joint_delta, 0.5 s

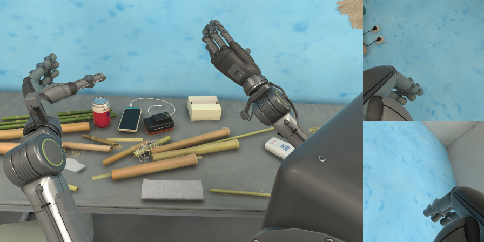R joints 4 23 125 -48 -26 -17, 629 -447 1262, 64 -73 23, 62 67 40, 114, tips 18 -13 147, 25 124 148, 5 125 149, -15 125 145, -33 123 122. L joints 26 -5 109 43 -46 63, 703 2 1291, 24 -96 15, -97 -24 0, 114, tips 18 13 147, 25 -124 148, 5 -124 149, -15 -125 145, -33 -123 122. Torso joints 893. Camera 75 338 1641, 55 -61 -57, -71 -70 5

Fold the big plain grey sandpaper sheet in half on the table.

R498358497564281653500t500500500i500500500m500500500r500500500l500500500 L500500500500500500500
